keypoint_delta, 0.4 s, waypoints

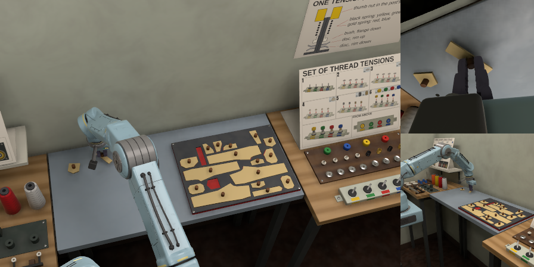R -282 1317 959, -2 99 12, 99 0 17, 10. Base. Camera 1343, 4 78 63, 100 -5 0

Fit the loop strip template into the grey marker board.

R530470500510500502490500498 B500500500
